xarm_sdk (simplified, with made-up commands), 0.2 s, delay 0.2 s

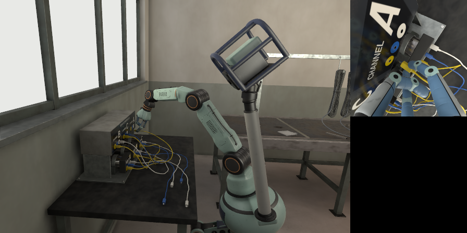R 572 -324 161, 39 -3 -92, -92 7 -39, 19, tips 0 28 102, 11 1 148, -12 1 148. Base. Camera 253 1047 599, 5 -97 -24, -100 -6 3
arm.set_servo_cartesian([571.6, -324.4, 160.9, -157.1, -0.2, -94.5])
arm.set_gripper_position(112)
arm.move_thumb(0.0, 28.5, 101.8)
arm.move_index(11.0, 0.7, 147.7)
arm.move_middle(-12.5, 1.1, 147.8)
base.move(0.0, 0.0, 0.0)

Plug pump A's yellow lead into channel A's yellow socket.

arm.set_servo_cartesian([575.1, -322.3, 177.7, -158.1, -0.3, -90.1])
arm.set_gripper_position(23)
arm.move_thumb(0.0, 28.4, 101.9)
arm.move_index(-6.9, -1.3, 139.5)
arm.move_middle(5.8, -1.2, 139.7)
base.move(0.1, 0.0, 0.0)
